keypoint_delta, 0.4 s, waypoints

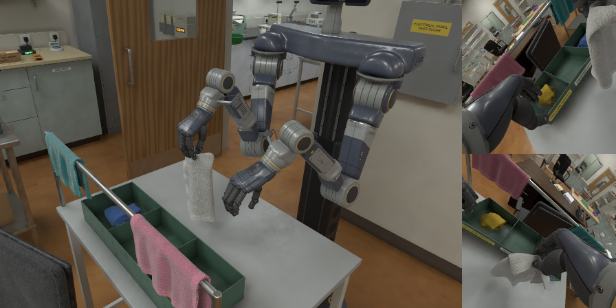R -94 488 924, -1 100 0, -73 -1 -69, 3, tips 13 35 125, 23 53 126, 3 54 126, -13 48 122, -27 49 109. L 48 550 755, -8 100 -3, 95 9 31, 43, tips 15 -18 124, 21 -76 125, 4 -76 125, -13 -76 122, -27 -78 109. Base. Camera 794, 2 46 89, 100 -4 0

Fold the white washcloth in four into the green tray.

R495533495498500497504500503t505525490i497487495m501492496r500500500l500500500 L499501500504499501496499498t500500500m500500500r500500500l500500500
